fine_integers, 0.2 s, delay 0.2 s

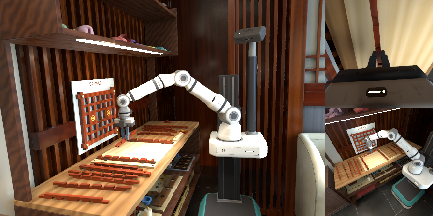R 350 -604 73, 0 0 -100, -4 100 0, 13. Base. Camera 1608 -41 455, -96 -25 -15, -24 97 -5
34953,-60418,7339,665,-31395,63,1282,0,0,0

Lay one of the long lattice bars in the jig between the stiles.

37527,-60978,4349,-1228,-31427,23,1,4,0,0
